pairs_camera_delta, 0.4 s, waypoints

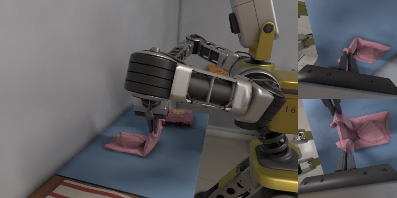R 54 71 943, -10 99 5, -95 -11 29, 4. L 17 110 827, 7 82 57, -95 -11 29, 7. Base. Camera 492, 2 -95 -32

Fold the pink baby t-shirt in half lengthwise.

R: position x=+10 y=+8 z=-1 rotation rx=-0.1 ry=-0.1 rz=+0.3 grip=-4 | L: position x=+10 y=+9 z=-1 rotation rx=-0.1 ry=+0.0 rz=+0.0 grip=-2 | base forward=+0 left=+0 turn_left=+0.0
